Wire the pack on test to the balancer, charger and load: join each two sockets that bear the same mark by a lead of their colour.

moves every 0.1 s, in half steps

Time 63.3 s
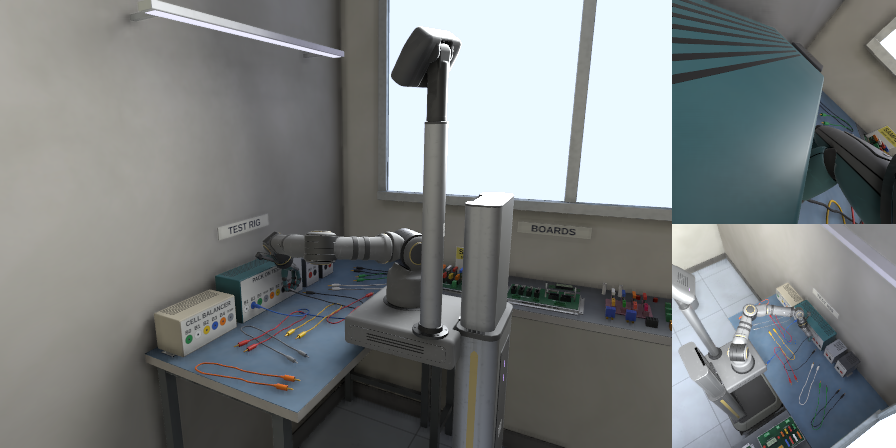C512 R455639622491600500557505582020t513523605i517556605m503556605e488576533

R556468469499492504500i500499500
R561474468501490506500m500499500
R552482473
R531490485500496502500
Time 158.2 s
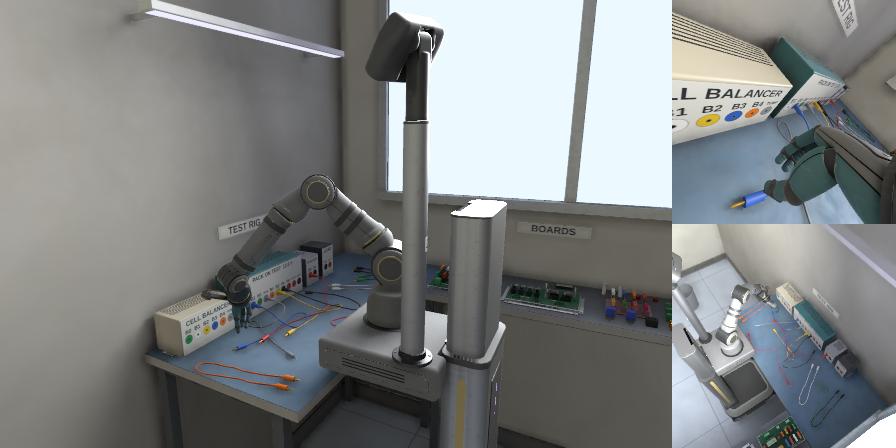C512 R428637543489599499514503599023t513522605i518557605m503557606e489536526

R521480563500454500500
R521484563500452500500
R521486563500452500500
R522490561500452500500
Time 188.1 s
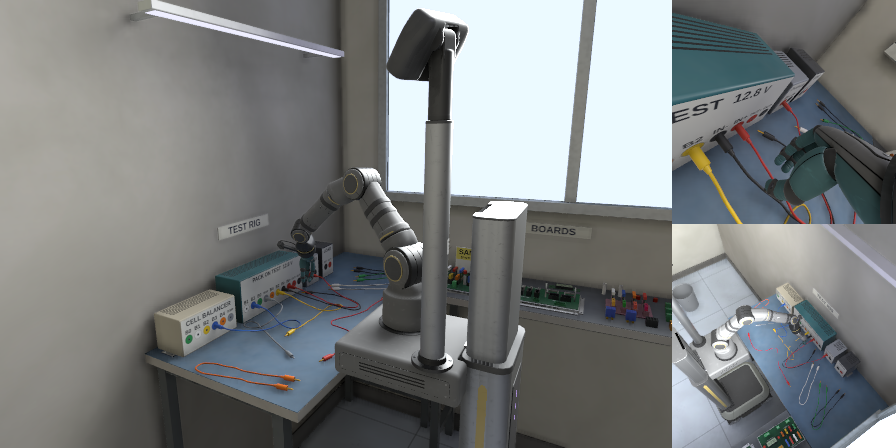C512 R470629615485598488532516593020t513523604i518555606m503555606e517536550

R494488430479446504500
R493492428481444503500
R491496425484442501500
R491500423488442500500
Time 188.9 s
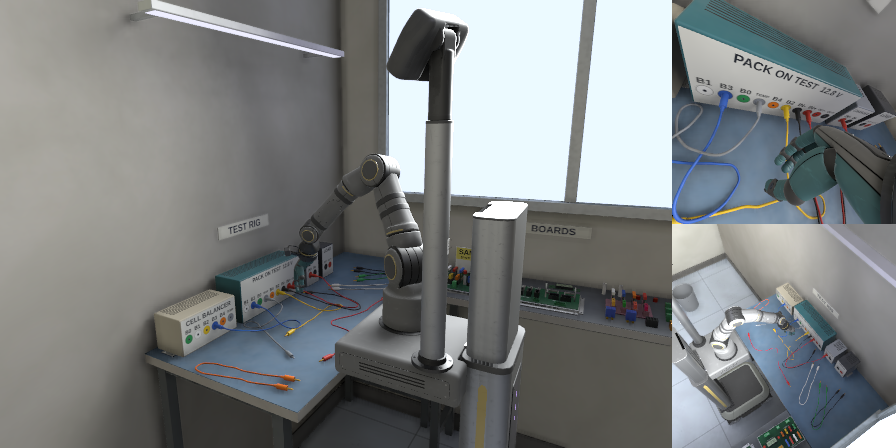C512 R467628587500596471464527589020t513523604i518555606m503555606e529527544

R493512424511444506500
R493514426515444509500
R494518428516444513500
R495524434516446515500
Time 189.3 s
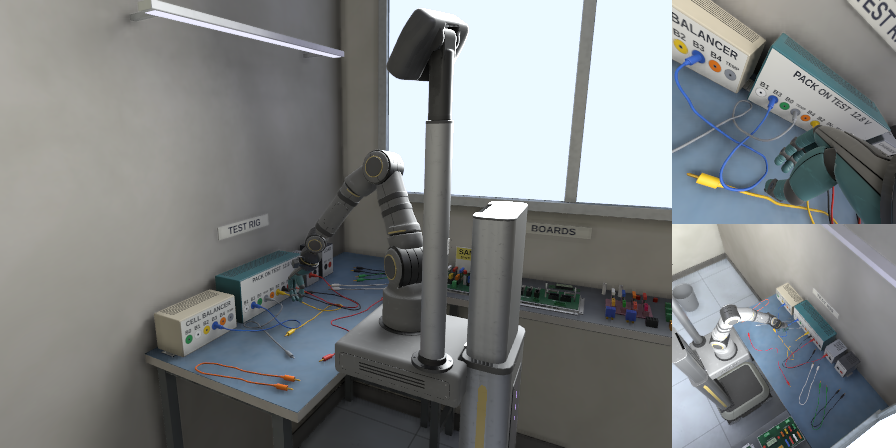C512 R466631574503598481435516574020t513523604i518555606m503555606e530524539

R496528440515450517500
R496528455512460514500
R497526469508470512500e463502477
R499522486506480509500
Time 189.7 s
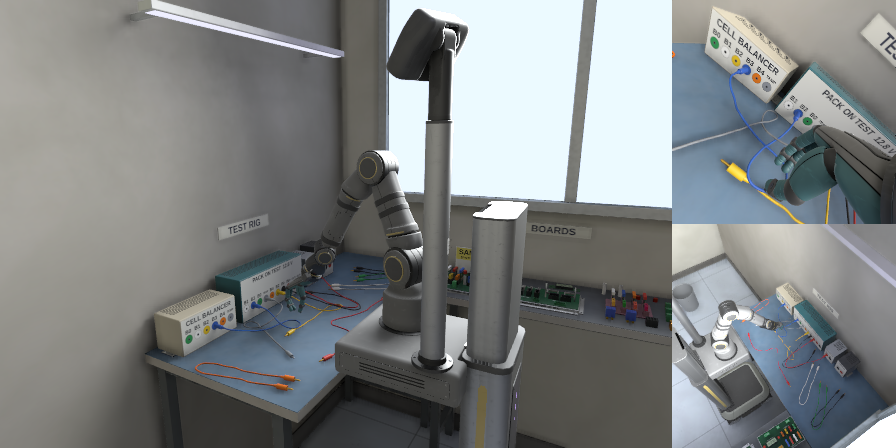C512 R465636567498599488418505557020t513523604i518555606m503555606e526523534

R501518494503488505500
R500510498502494502500
hold
R500500502
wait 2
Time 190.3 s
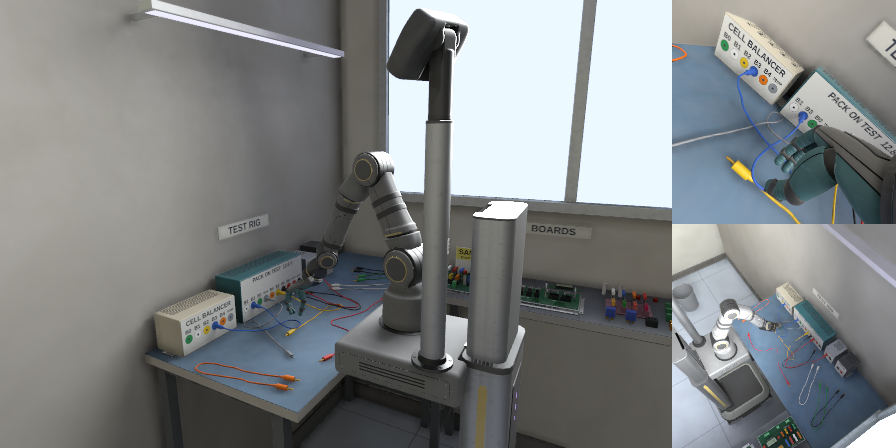C512 R466637566497599489416503554020t513523604i518555606m503555606e523524534

hold
R490510486
R481522470
R470534452500498500500
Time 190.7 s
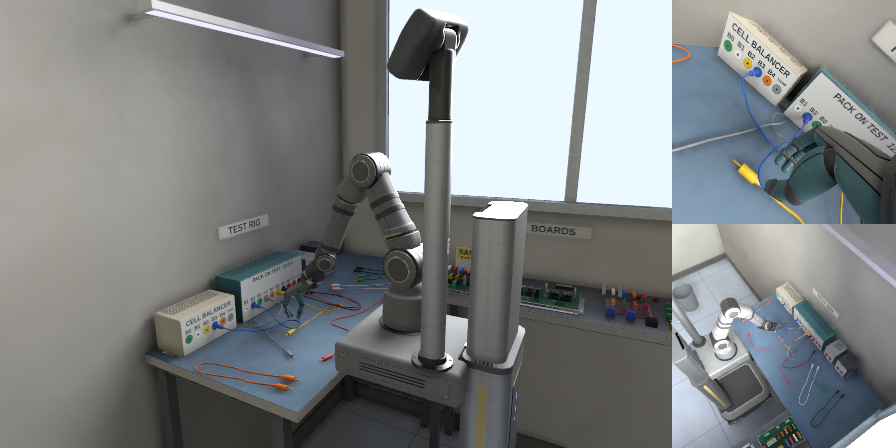C512 R464640563497599489416503554020t513523604i518555606m503555606e521525533

R467540447
R472542454
R479542468
R490536486
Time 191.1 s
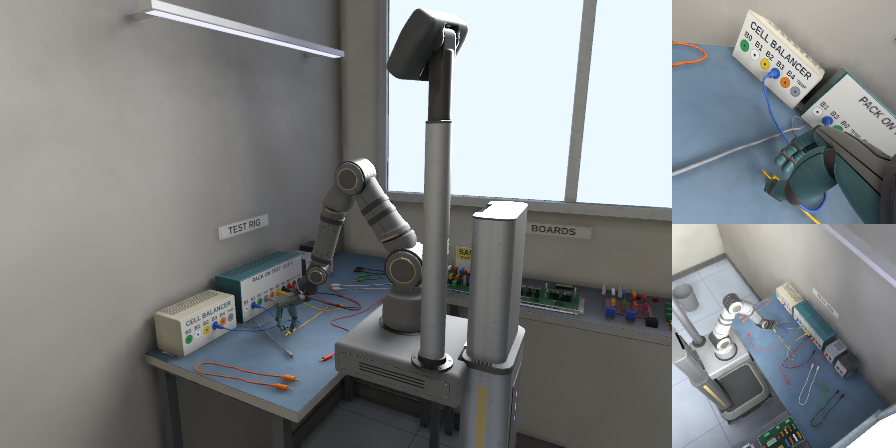C512 R459647556497599489415503553020t513523604i518555606m503555606e512529530

R498530498
R508518512
R513508521
R517504527
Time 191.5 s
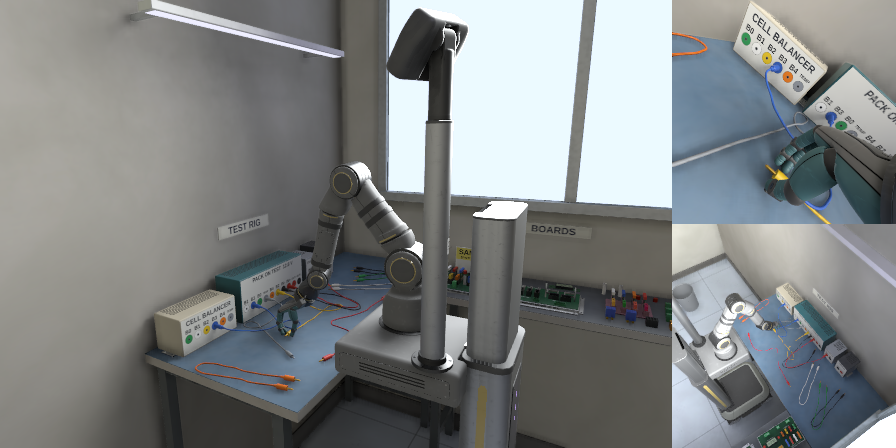C512 R460650557496599490415502553019t513523604i518555606m503554605e508531531

R517504529
R517506527
R514506523
R509508516m500503501
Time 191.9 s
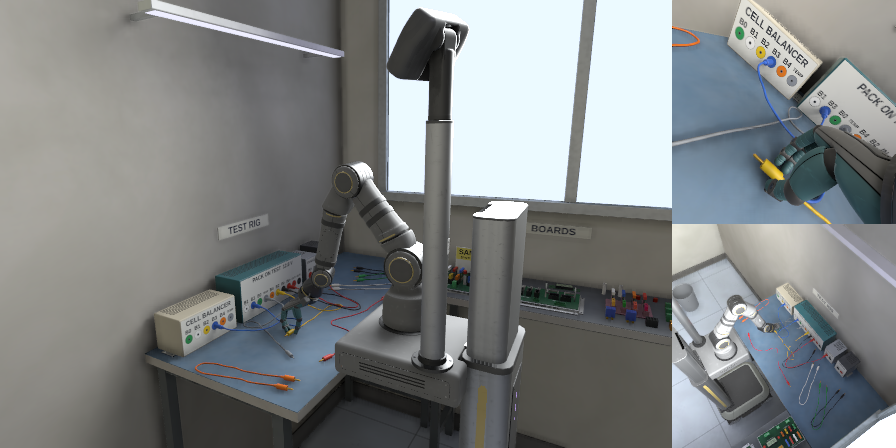C512 R462650561496599490415502553018t513523604i518555606m504553604e510531534

R506506509
Rm500504502
Rm500505502
R504506503
Rt500503500i500497500m499501502
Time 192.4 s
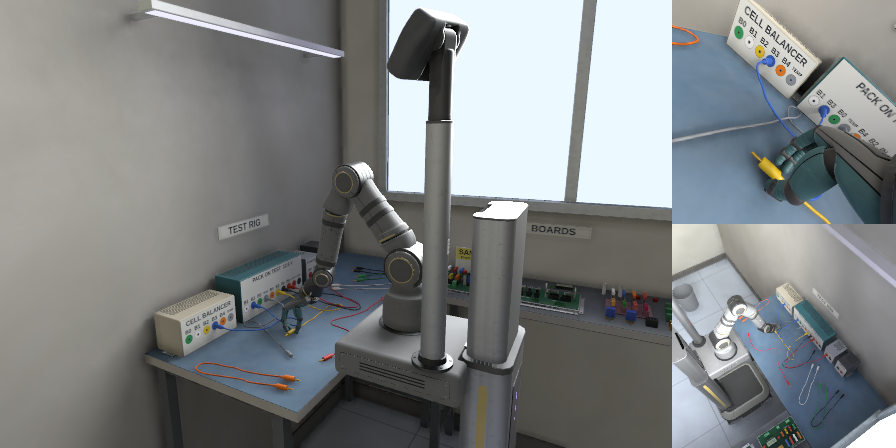C512 R462650562496599490415502553018t513523604i518555605m504553604e510531535

Rt500505500i500495500m499498501
Rt500505500i500494500m500497501
Rt500505500i500493500m500497501
Rt500505500i500493499m500496501
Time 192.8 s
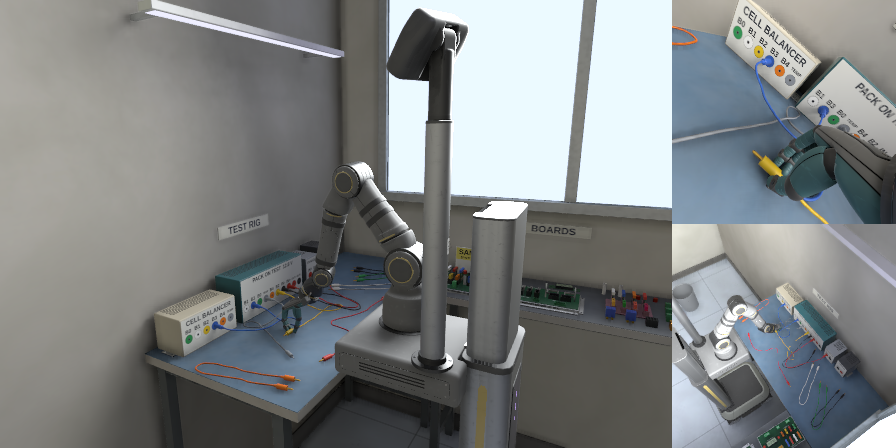C512 R462650562496599490415502553011t513528605i518552606m504551605e510531535

Rt500501500i499491499
Rt500499500i499496499m500495500
hold
Rm500495500
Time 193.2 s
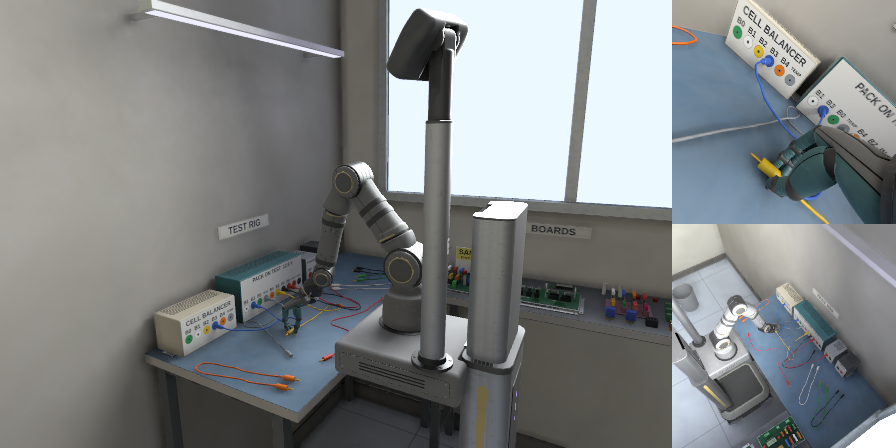C512 R462650562496599490415502553009t512526605i518549606m504547605e510531535

Rt501506499i500494499m500499500
Rt501514496i499490497m500498499
Rt502521492i499485494m500496497
Rt502523491i499483493m500494497
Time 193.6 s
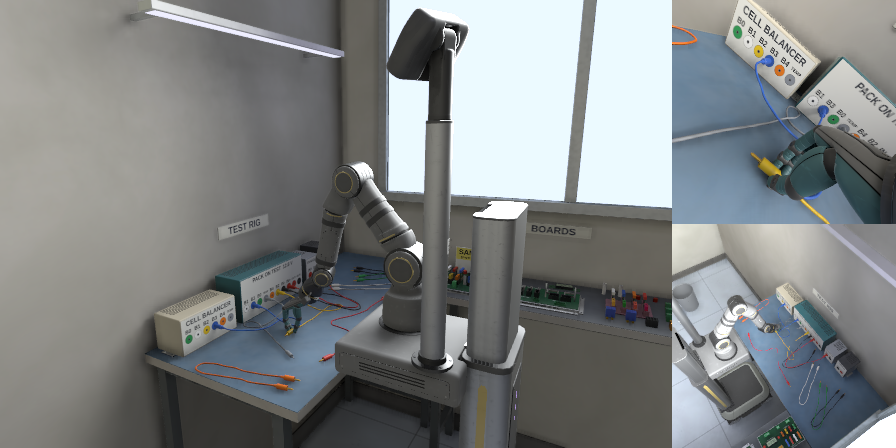C512 R462650562496599490415502553006t512529604i518548606m503547605e510531535

hold
hold
hold
R502504498i494487494
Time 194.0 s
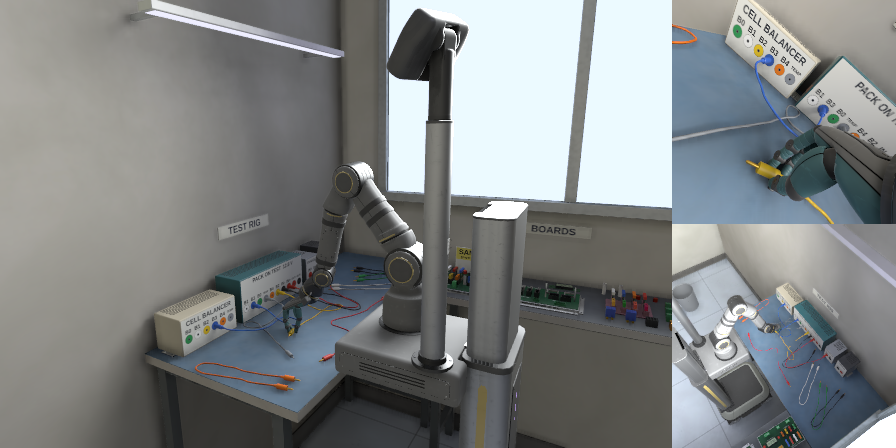C512 R463650562496599490415502553006t510528605i522545605m503547604e510531535

R502486498
R502464498
R500430500
R500410500
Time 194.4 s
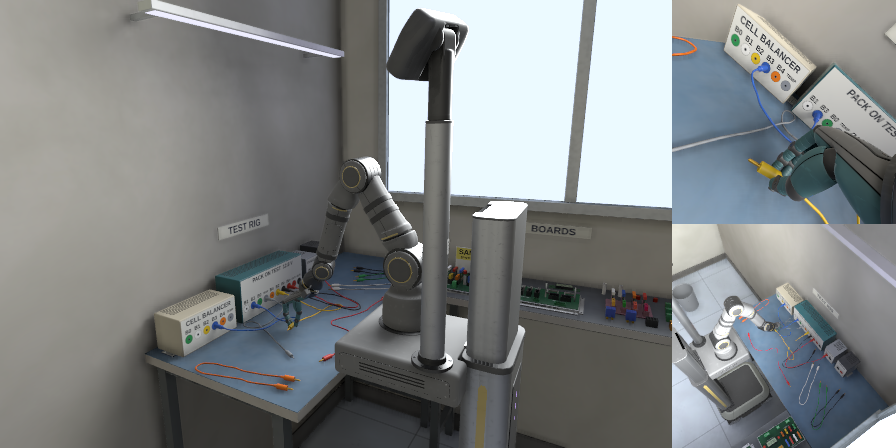C512 R463643562496599489415503553006t509528605i517546606m503547605e515528533

R500418502
R502440502
R500460502
R500466500
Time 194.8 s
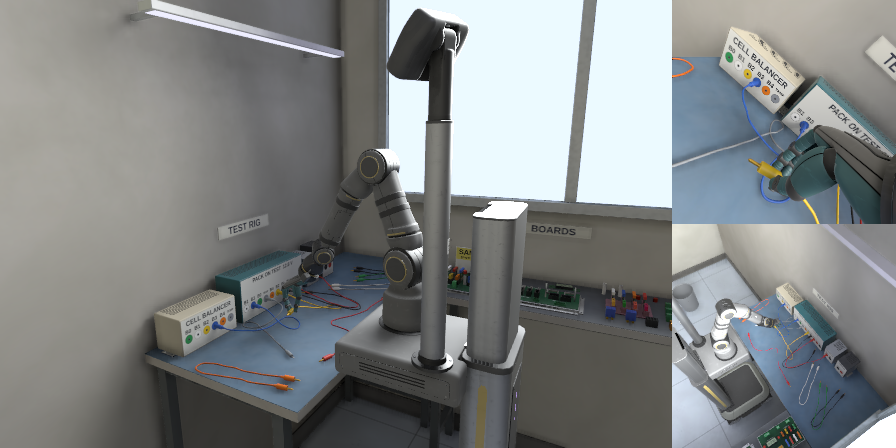C512 R463633562497599490415503553006t509528605i517546606m503547605e526522530

R500468500
R500468500
R500468502e528492493
R497460504e521490473
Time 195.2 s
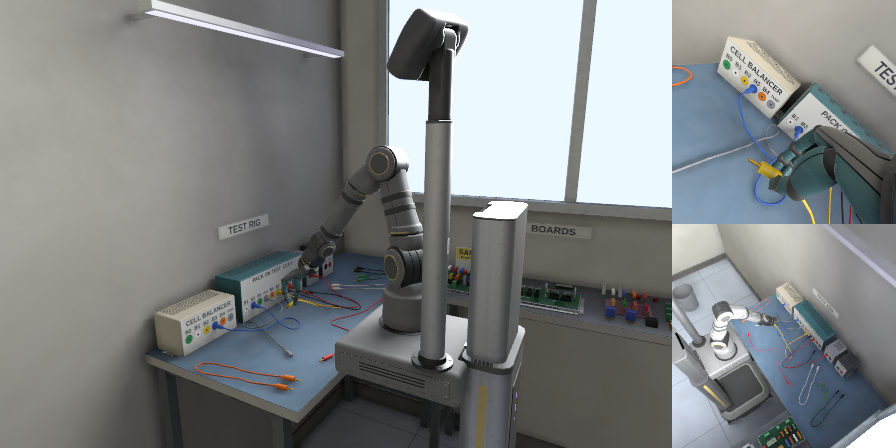C512 R463626562496599490415502553006t509528605i517546606m503547605e532521529

R500452502
R502458502
R502474500
hold
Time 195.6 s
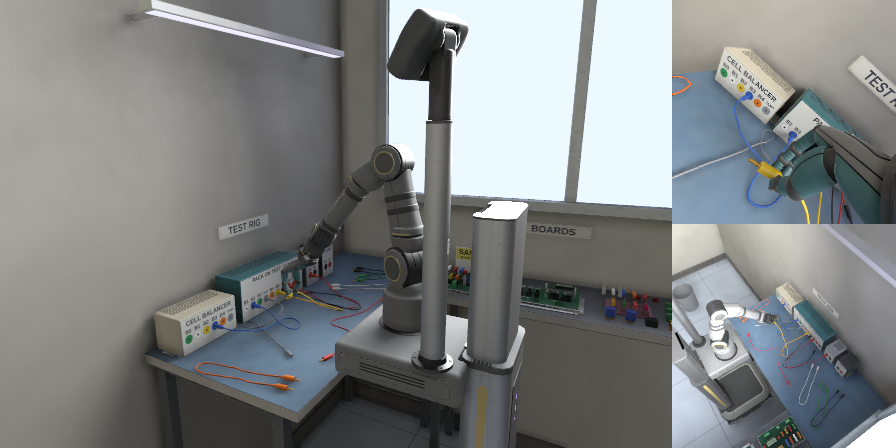C512 R463620562497599490415503553006t509528605i517546606m503547605e535519523

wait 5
R500500502
hold
hold
B502500500
B512499500
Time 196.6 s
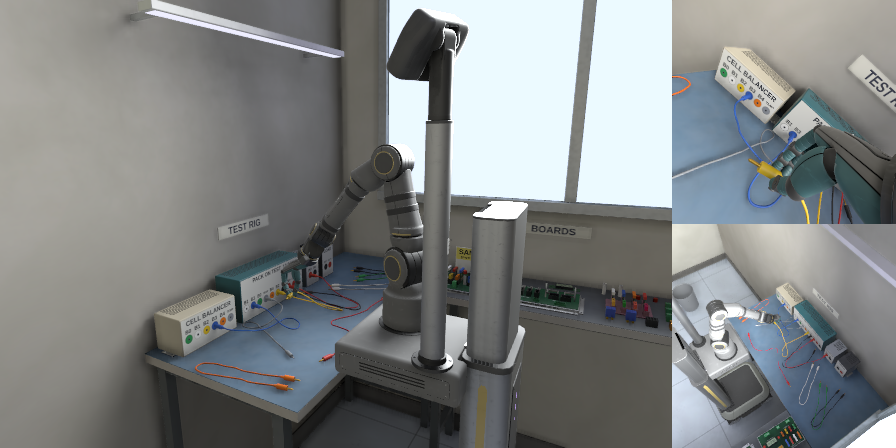C512 R463620562497599489415503553006t509528605i517546606m503547605e534519523

B526498499
B534498499
R495504505 B530499499
B516499500
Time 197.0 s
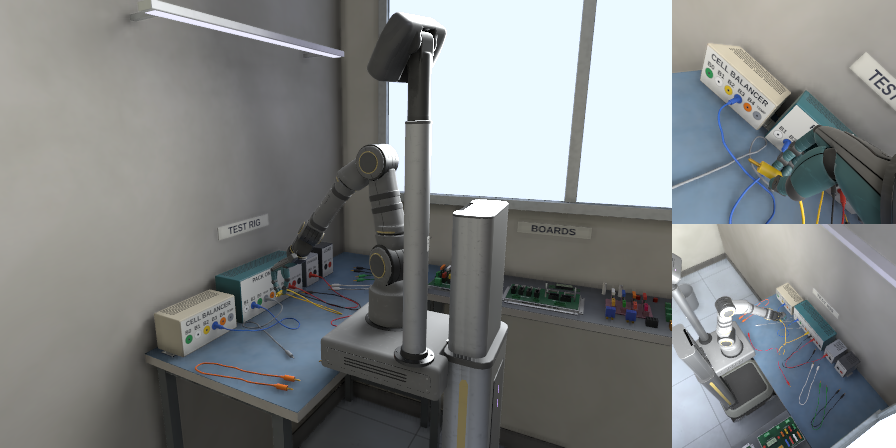C512 R454621568497599489415503553006t509528605i517546606m503547605e525519530

hold
hold
hold
hold
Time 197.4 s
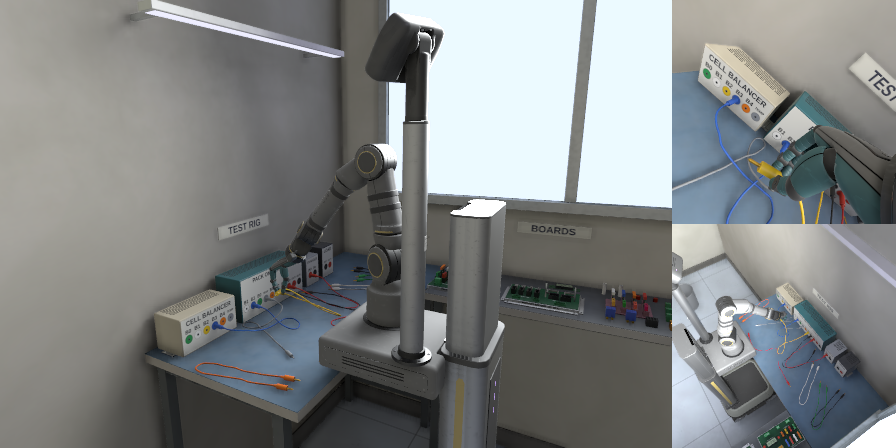C512 R453620569497599489415503553006t509528605i517546606m503547605e524519530

hold
hold
R489502482
R478506464502504502500
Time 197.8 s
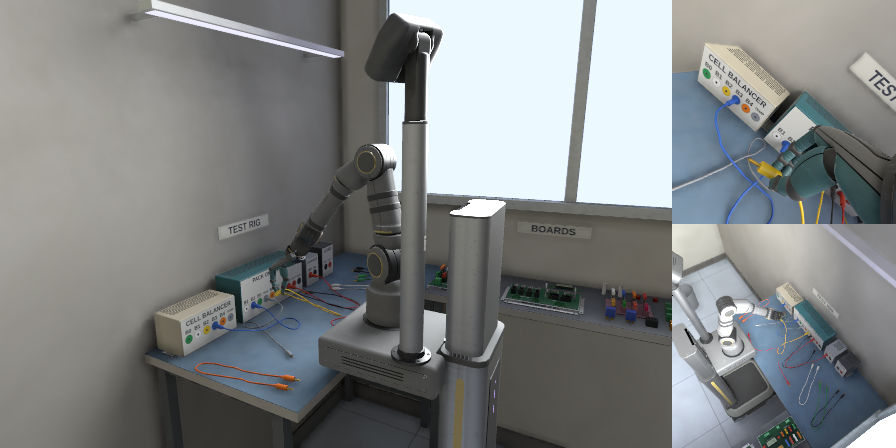C512 R453620569497599489415503553006t509528605i517546606m503547605e524519530

R468508452506508503500
R468510452509512506500e483500481
R468510454511514508500e479502480
R468510454513516508500
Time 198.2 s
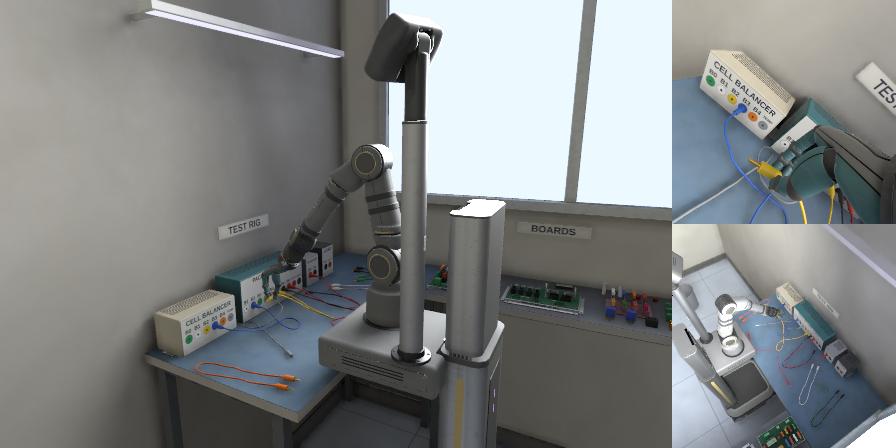C512 R447622561493600494419498558006t509528605i517546606m503547605e522519528

R462512449516520511500
R454520439522528512500
R444526427528538515500
R438530424532544514500
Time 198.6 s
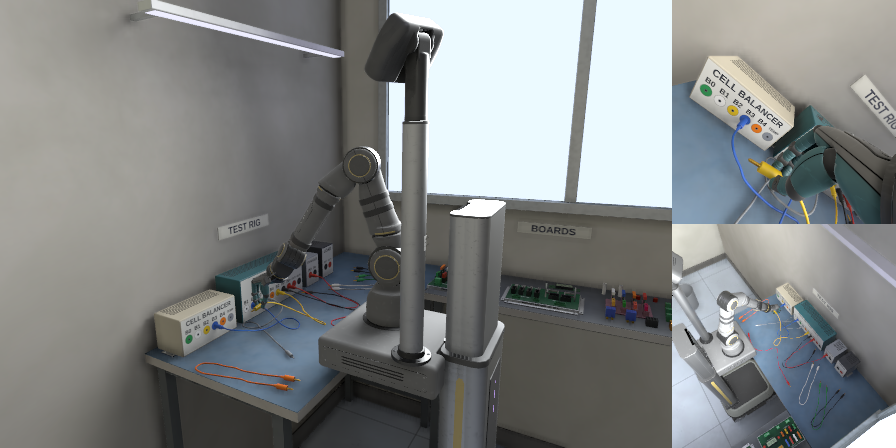C512 R440625552487599505427487567006t509528605i517546606m503547605e513521526

R440530428532548512500e384554469
R442532435531552510500
R444532439527554507500
R443532443522556504500
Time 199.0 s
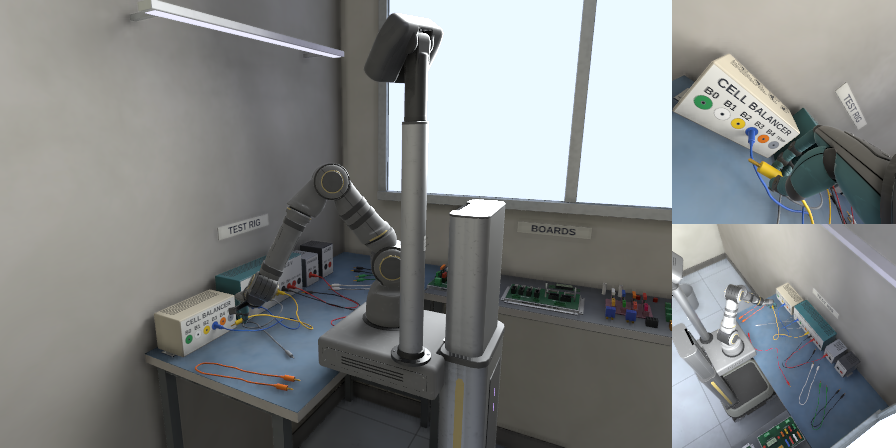C512 R428631539486594531455466583006t509528605i517546606m503547605e493532520

R444532449516556503500
R445532456508558501500
R448532462497558504500
R452530471487556506500
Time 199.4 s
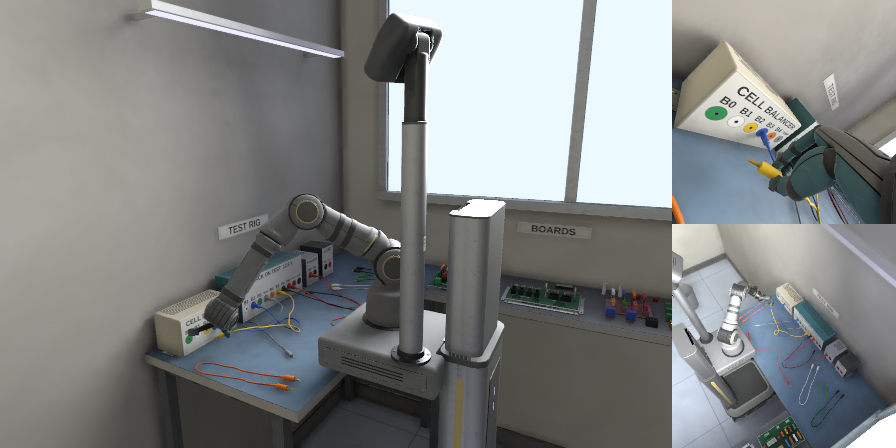C512 R419637531498592539486461591006t509528605i517546606m503547605e478550513

R459526481480554511500
R465520490475550514500
R472516499471548517500
R480510509468546523500
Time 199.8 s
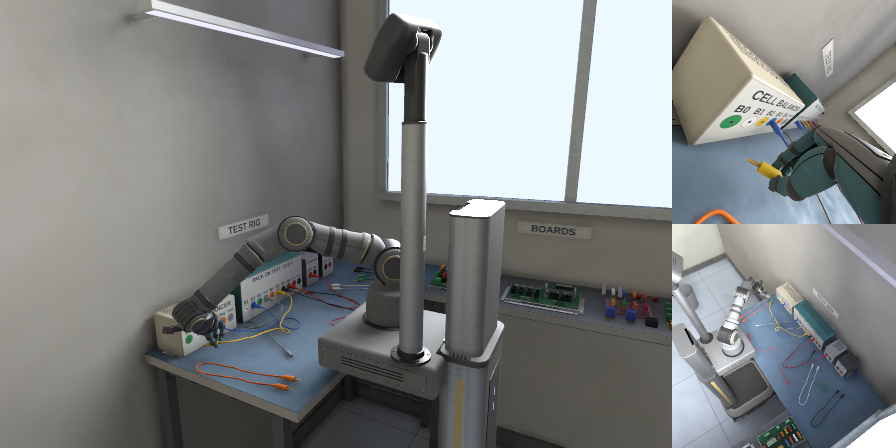C512 R412641527502596526519474595006t509528605i517546606m503547605e472562513

R488506520469544525500
R500500535470542529500
R510494544475538528500
R520488548480530523500
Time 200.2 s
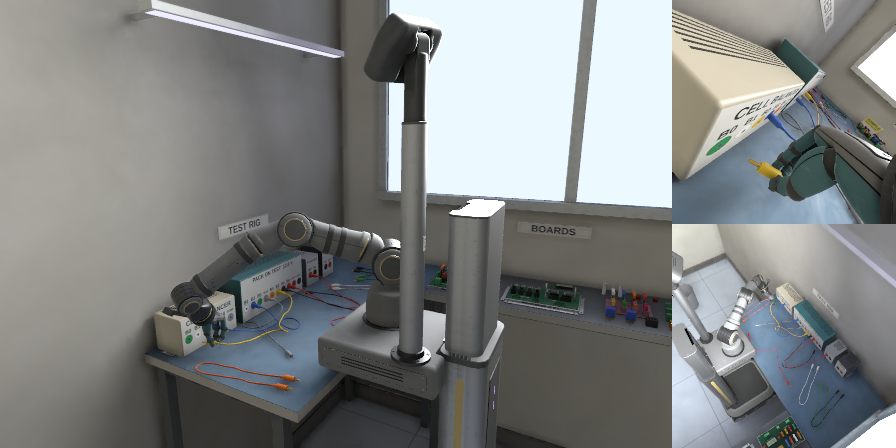C512 R411642532491599509545496589006t509528605i517546606m503547605e473560521

R521488542487520516500e519460544
R518490534492510509500
R512492522497506504500
hold
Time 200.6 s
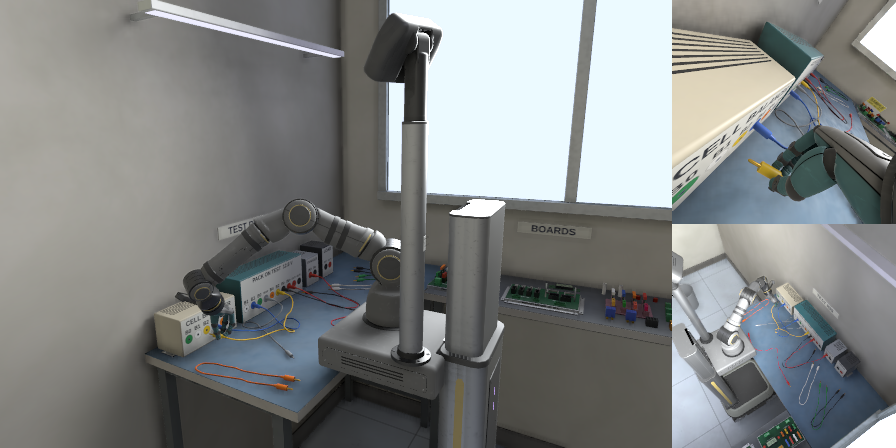C512 R414641538484599504553505584006t509528605i517546606m503547605e476553527

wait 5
R502498502
hold
hold
hold
R495498505498510500500
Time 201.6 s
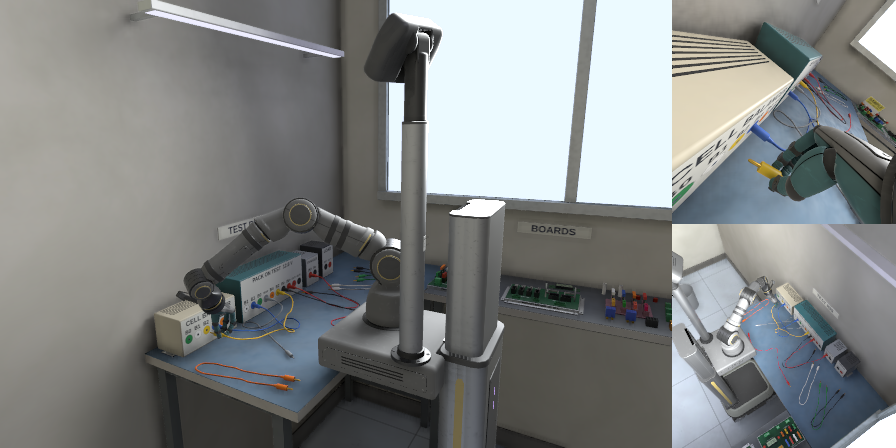C512 R414640538484599505554505584006t509528605i517546606m503547605e476553527

R490498510496518497500
R485498516495526495500
R485498518495526495500
R485498514
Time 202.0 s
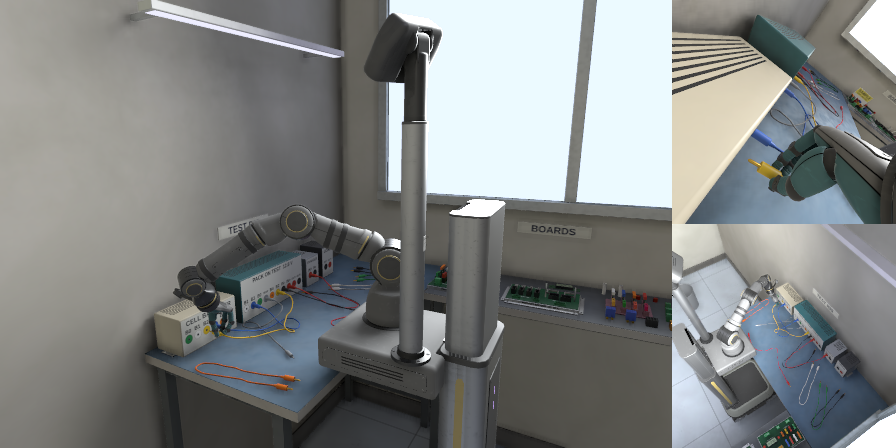C512 R412640540487599504565505576006t509528605i517546606m503547605e473559528

R486498512498508498500
R486500510
R486500510
R488500510
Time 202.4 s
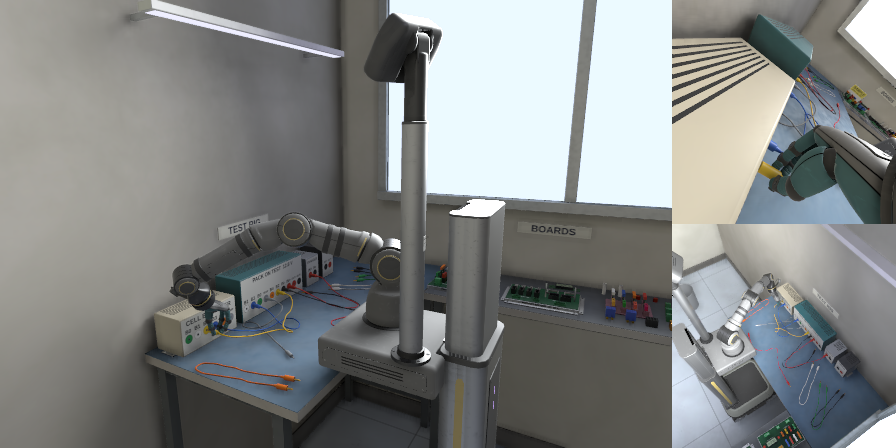C512 R410640542488599504567505574006t509528605i517546606m503547605e472563528

R490498508
hold
R495498503500500502500
hold
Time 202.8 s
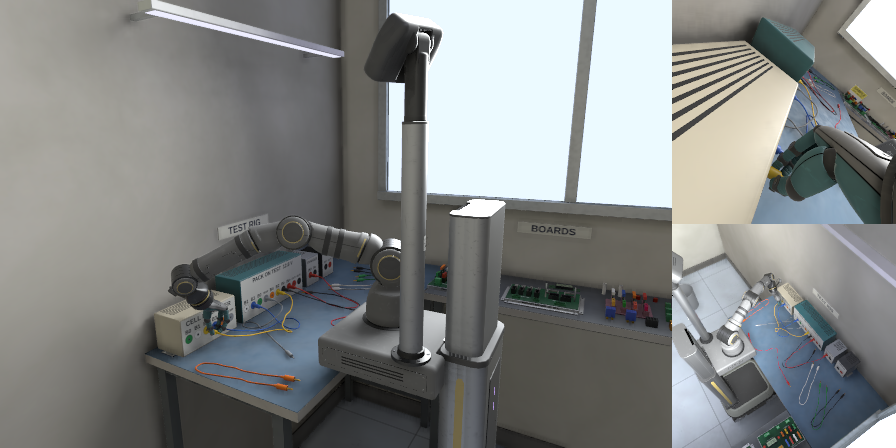C512 R408640542489599504567505574006t509528604i517546606m503547605e471565527

hold
hold
R495498505t507528488i499481491m501491496
R488498508t507529487i499480490
R486498510
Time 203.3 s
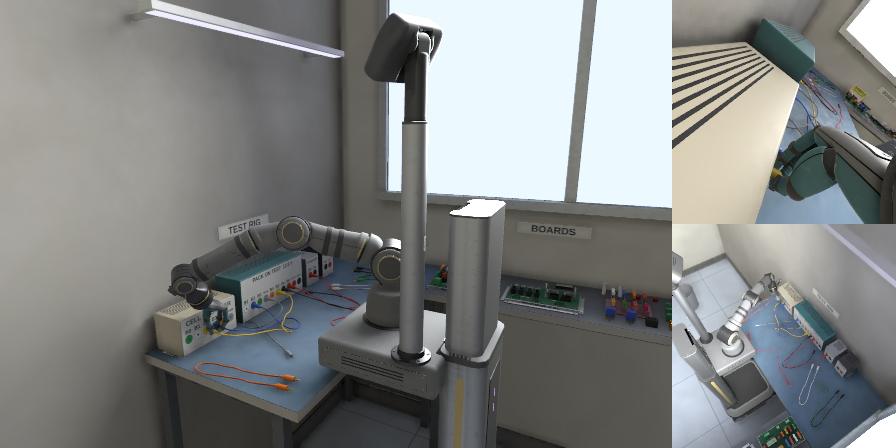C512 R408640543488599504567505574005t509529604i518546606m504547605e471565527

R484498507t507529486i498480490
R484498507
R482498507
R484496507
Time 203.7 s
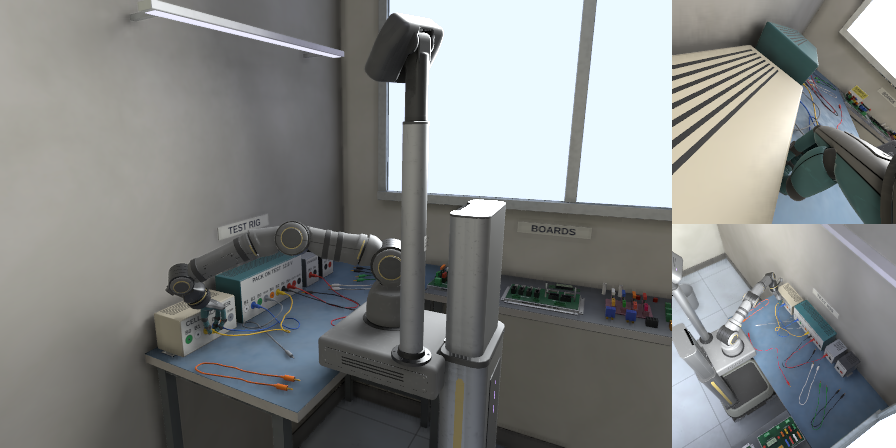C512 R406640544488599504567505574005t509530604i517547606m504547605e470569527

R485496505
R485496503
R485498503
R489498504
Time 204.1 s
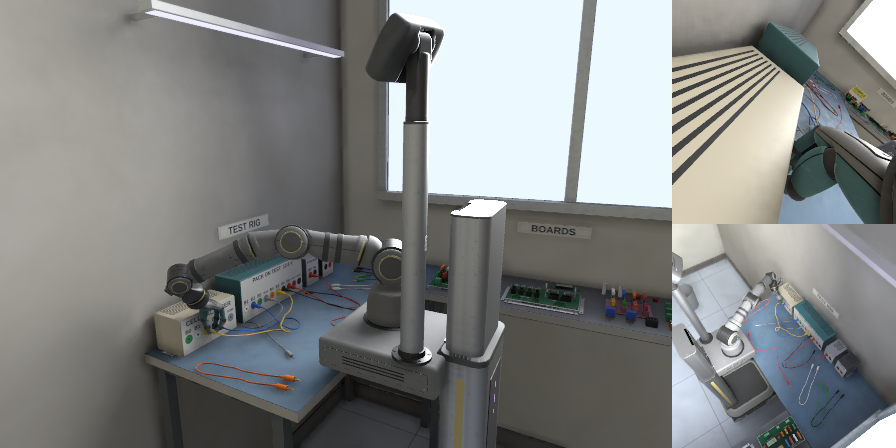C512 R405640543489599504568505573005t508531604i517548606m503549606e469571526

R493498507
R499498506
R503498505
R506498501
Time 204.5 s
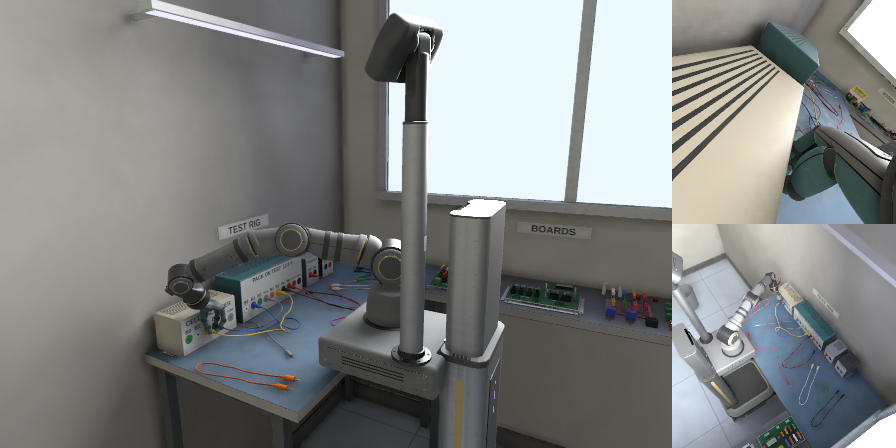C512 R406640543488599504567505574005t509531604i517548606m504549606e470569527

R508498501
hold
R506498501
hold
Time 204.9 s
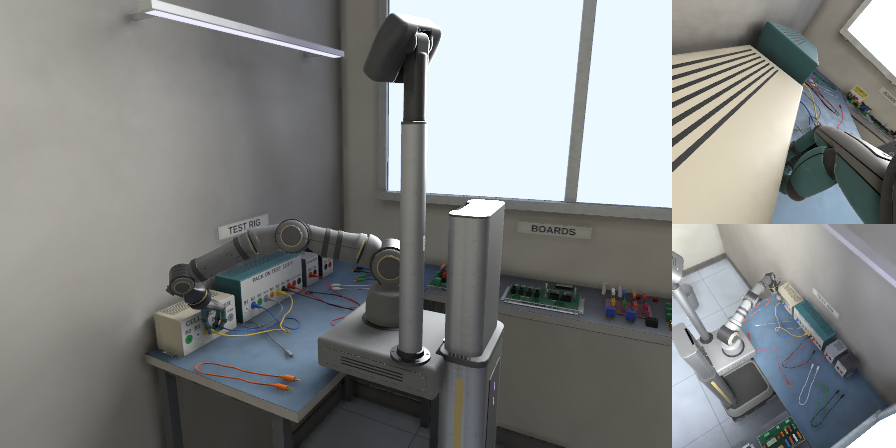C512 R406640544488599504567506574005t510530604i518547606m504548605e470567527

hold
hold
R502496500t506526489i499481491m500491496
Rt504513495i499492496m500498498
R504494499t503499500i500504499m500505500
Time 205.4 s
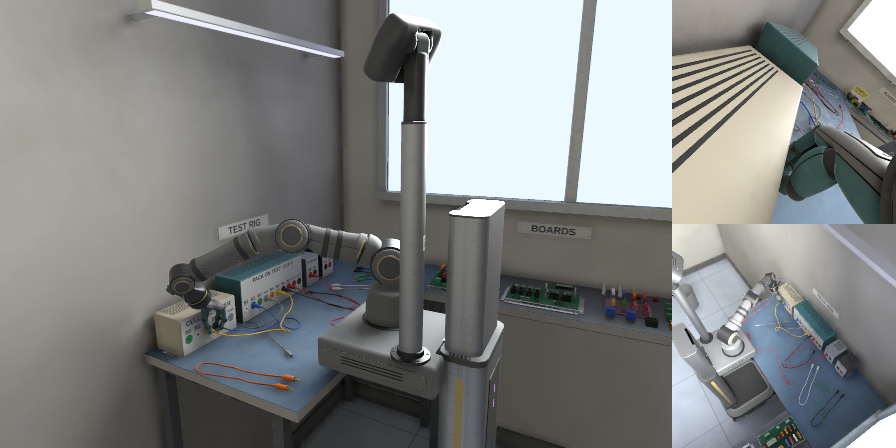C512 R406640544488599504567506574006t510529604i517547606m504548605e470567527

R509490497t503494500i501508499m500508500
R515478495500498500500t503494500i501509499m500508500
R520470489498494500500t502494500m500505500
R536468478498484500500t500498500i500502500m500501500
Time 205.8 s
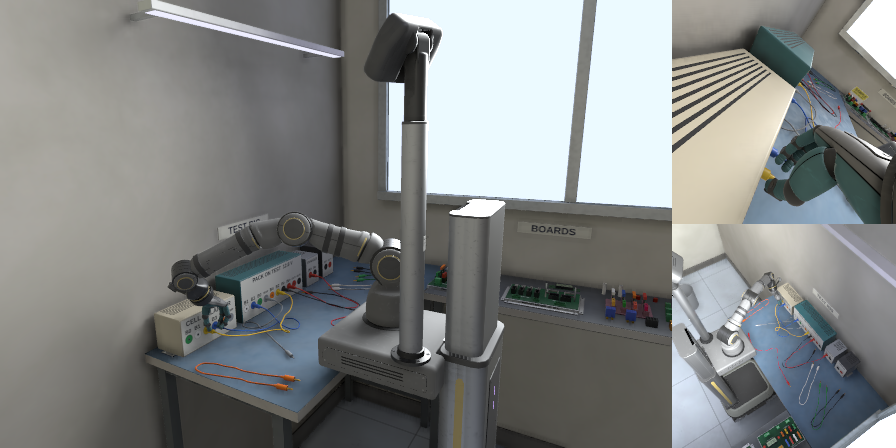C512 R409636542488599503566506575021t513523604i518556605m504556605e472562527

R552470469498474500500i500500501
R559478468498470500500e545416508
R552482473498474500500
R531492483
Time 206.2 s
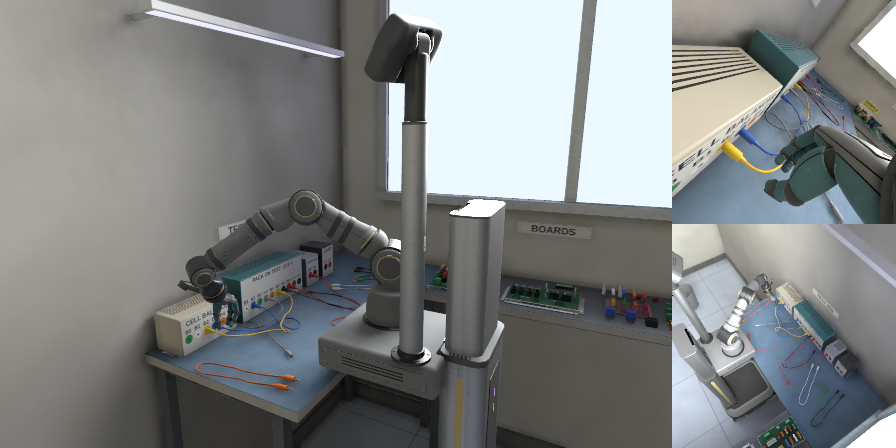C512 R418633536487599500552507585020t513523604i518556606m504555605e479548528

R513496494498494500500
hold
hold
hold
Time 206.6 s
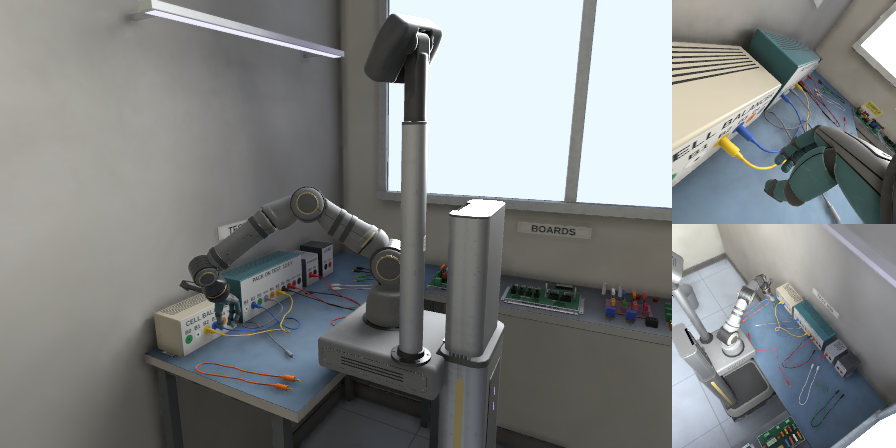C512 R419632536487599499551507586020t513523604i518556606m504555605e480546528

R493490505498492502500i500499500
R488484508495482503500
R492480513491466505500
R500482512489454504500
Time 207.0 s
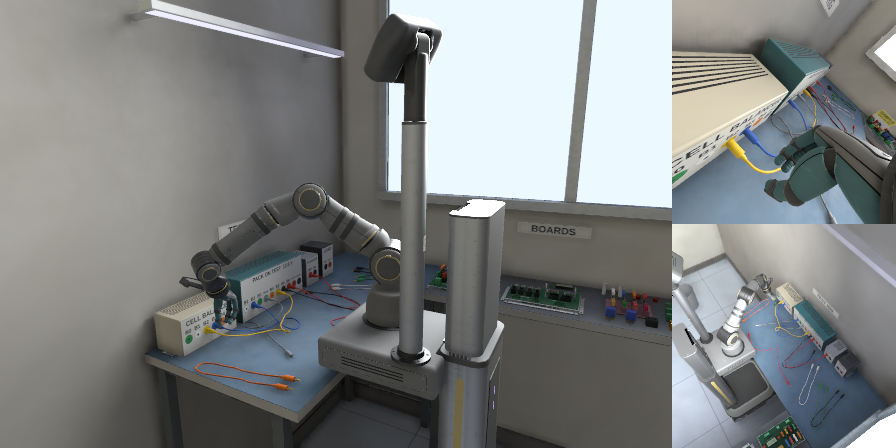C512 R417631537486599496543510590020t513523604i518555606m504555605e482544529

R508484512487444504500
R515488509485442503500
R519490507486442501500
R521492506486442501500
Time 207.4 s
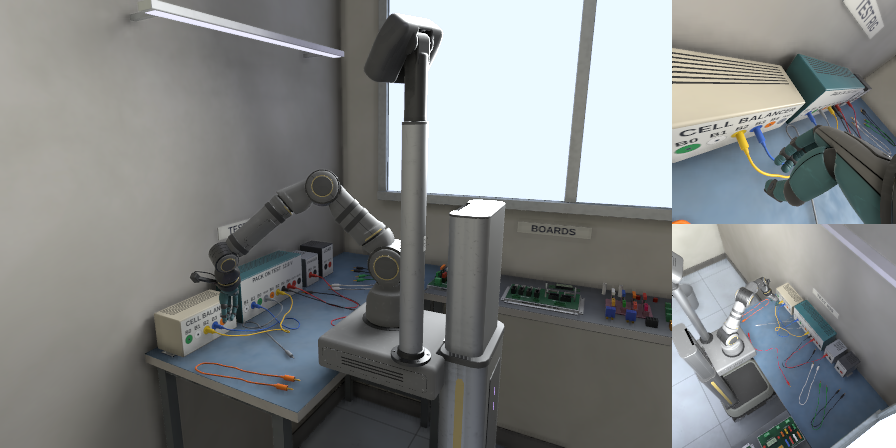C512 R419628538488598483510518598020t513523604i518555606m504555605e490536533

R523494506488442500500
R525496507490442500500
R528496505490442498500e542476524
R528498503492440499500e540480525
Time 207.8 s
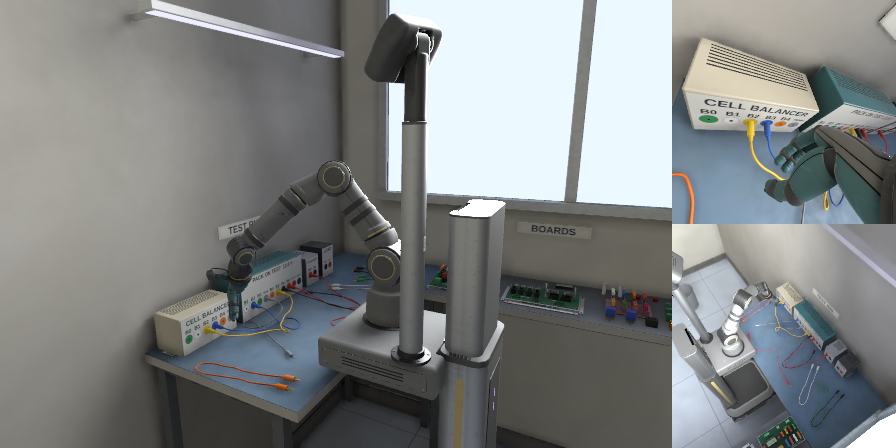C512 R424627538497596472471526592020t513523604i518555606m504555605e498531536

R528498503492440497500
R528500501494440497500
R531500499496442497500
R531500499498442500500
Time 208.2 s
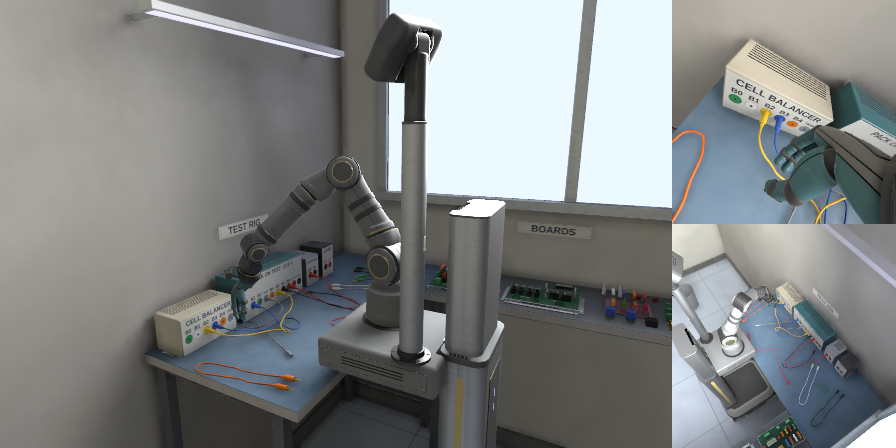C512 R430628538509595471441529575020t513523604i518555606m504555605e504528540

R533502500500440500500
R533502500502440500500
R535504498502440502500
R535504496501440504500
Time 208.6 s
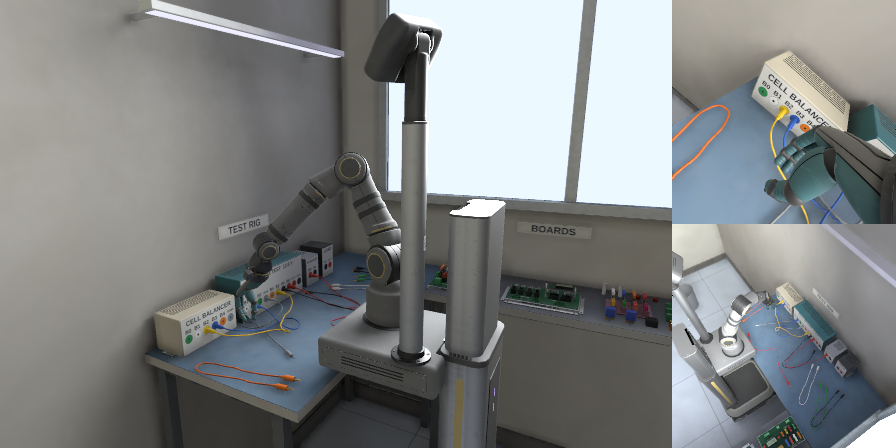C512 R436628537518596477417527549020t513523604i518555606m504555605e510526542

R537506496503440507500
R537506496503440509500
R539508497503442509500e539508545
R539510497500442510500
